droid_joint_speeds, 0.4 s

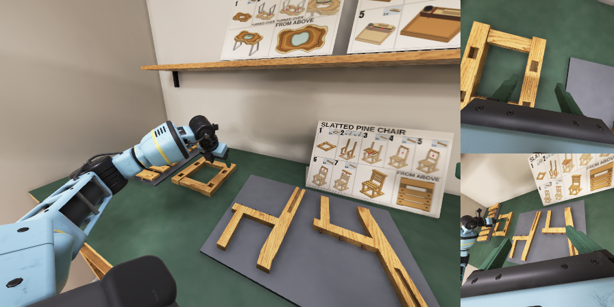R joints 109 31 -34 112 -106 88 43, 542 -88 319, 54 63 -56, 55 -77 -33, 110. L joints 97 68 -49 95 -116 84 36, 599 494 106, 49 13 -86, 27 -96 1, 75. Torso joints 345. Base. Head 43 26. Camera 202 63 436, 66 61 -44, 68 -73 0

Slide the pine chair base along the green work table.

[0.00, 0.00, 0.00, 0.00, 0.00, 0.00, 0.00, 0.00, -0.10, 0.02, -0.02, -0.02, -0.02, -0.12, 0.00, 0.31, 0.000, 0.000, 0.000, 0.000, 0.00, 0.00]
